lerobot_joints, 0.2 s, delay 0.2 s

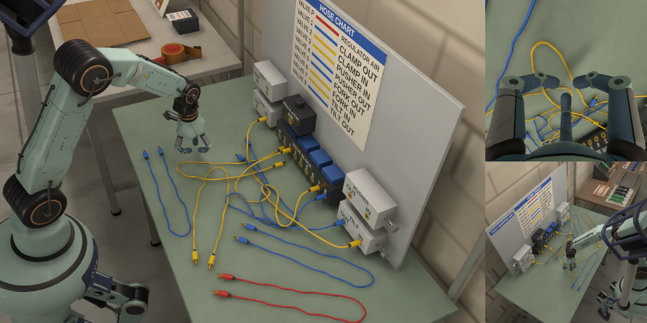R joints -42 19 107 -8 41 17, 343 332 71, 6 9 -99, 87 49 9, 24, tips 0 -20 133, 17 10 133, -17 10 132. Torso joints 220. Base. Camera 485 -798 1105, 1 72 -70, 100 -2 0
{"j1.pos": -42.2, "j2.pos": 19.2, "j3.pos": 106.8, "j4.pos": -7.6, "j5.pos": 41.1, "j6.pos": 17.1, "grip.pos": 17, "thumb_x.pos": 0.0, "thumb_y.pos": -19.8, "thumb_z.pos": 132.7, "index_x.pos": 17.3, "index_y.pos": 10.1, "index_z.pos": 133.0, "middle_x.pos": -17.4, "middle_y.pos": 9.8, "middle_z.pos": 132.5, "t1.pos": 220.2, "forward.pos": 0.0, "left.pos": 0.0, "turn_left.pos": 0.0}

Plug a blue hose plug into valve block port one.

{"j1.pos": -43.9, "j2.pos": 24.3, "j3.pos": 105.2, "j4.pos": -10.4, "j5.pos": 43.6, "j6.pos": 18.3, "grip.pos": 17, "thumb_x.pos": 0.0, "thumb_y.pos": -19.8, "thumb_z.pos": 132.8, "index_x.pos": 17.7, "index_y.pos": 9.8, "index_z.pos": 133.1, "middle_x.pos": -17.4, "middle_y.pos": 10.0, "middle_z.pos": 133.0, "t1.pos": 220.2, "forward.pos": 0.0, "left.pos": 0.0, "turn_left.pos": 0.0}
